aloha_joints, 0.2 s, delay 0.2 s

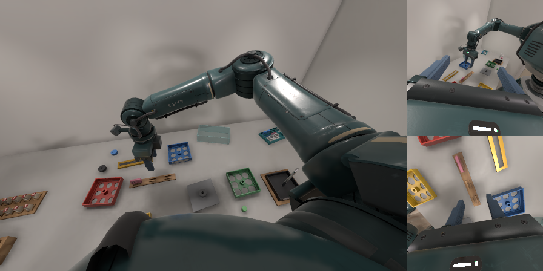R joints 96 12 -108 90 -84 70 6, 449 9 112, 1 6 -100, 94 -34 -1, 50. L joints -9 42 47 115 -46 91 -53, 318 331 331, 32 -94 -7, -95 -32 -7, 110. Torso joints 384. Base. Head -25 45. Camera 103 -35 534, 64 -30 -71, -42 -91 0
[-0.159, 0.737, 0.824, 2.009, -0.809, 1.580, -0.923, 1.00, 1.668, 0.215, -1.879, 1.567, -1.470, 1.229, 0.097, 0.46, 0.384, 0.000, 0.000, 0.000, -0.437, 0.784]

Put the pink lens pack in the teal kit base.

[-0.158, 0.738, 0.824, 2.010, -0.809, 1.579, -0.921, 1.00, 1.598, -0.070, -1.868, 1.268, -1.449, 1.292, -0.031, 0.46, 0.383, 0.000, 0.000, 0.000, -0.436, 0.784]
